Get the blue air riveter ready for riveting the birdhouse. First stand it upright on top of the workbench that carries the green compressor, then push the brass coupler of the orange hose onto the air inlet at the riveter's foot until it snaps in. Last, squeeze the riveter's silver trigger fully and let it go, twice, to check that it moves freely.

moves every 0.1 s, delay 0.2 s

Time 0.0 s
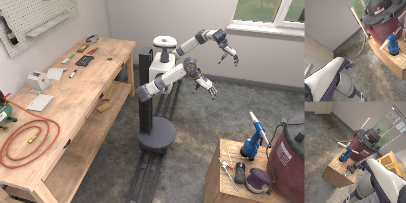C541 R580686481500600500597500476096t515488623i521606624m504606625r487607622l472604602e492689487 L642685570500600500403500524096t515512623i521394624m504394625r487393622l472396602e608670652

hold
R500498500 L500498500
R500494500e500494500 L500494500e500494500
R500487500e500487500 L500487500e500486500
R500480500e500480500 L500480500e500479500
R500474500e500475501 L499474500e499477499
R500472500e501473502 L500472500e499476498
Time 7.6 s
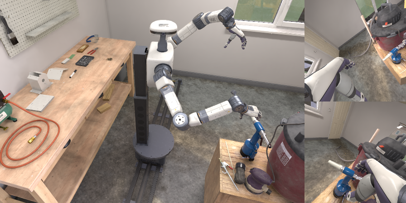C541 R660724468521595522598478502072t515504624i521589626m504591625r488591622l473592608e550716452 L640646557500600500400500510096t515512623i521394624m504394625r487393622l472396602e594631633

R532521499t499500500i500499500m500499500
R530519498t500498500i500501500l500499500
R529518498
R528517497l500501500
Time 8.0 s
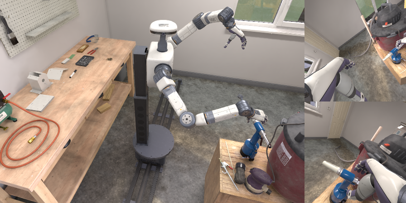C541 R671731468522595521597477502067t515507624i521588626m504590625r488590622l472591608e560719458 L640646557500600500400500510096t515512623i521394624m504394625r487393622l472396602e594631633

R527517497l500501500
R523515497
R518511498
R510507499
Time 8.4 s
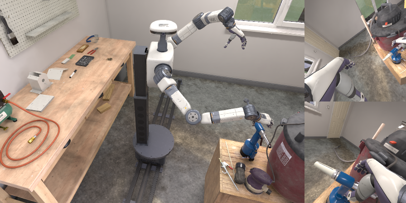C541 R681738467522595521597477502069t515505624i521589626m504590625r488590622l472591608e569719465 L640646557500600500400500510096t515512623i521394624m504394625r487393622l472396602e594631633

hold
R500500500
hold
hold
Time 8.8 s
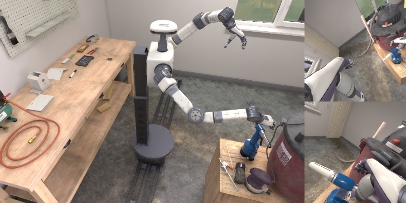C541 R684739467522595521597477502069t515505624i521589626m504590625r488590622l472591608e572719467 L640646557500600500400500510096t515512623i521394624m504394625r487393622l472396602e594631633

R501510500t500505500i500496500m500495500r500495500l500494501
R502520499
R503527501i500496500m500495500r500495500
R504525502i500499500m500499500r500497500
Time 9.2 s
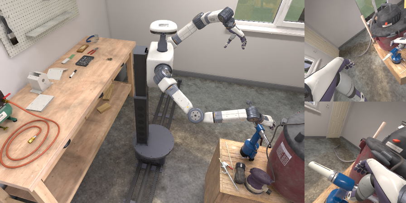C541 R684743466522595521597477502063t515508624i521586626m504586625r488586622l473586609e572720467 L640646557500600500400500510096t515512623i521394624m504394625r487393622l472396602e594631633

R503521503t500510500i500495500m500497500
R502517503t500503500i500498500m500499500
R501509502t500509499i500494499m500496499
R501503500t500496500i500501500m500499500
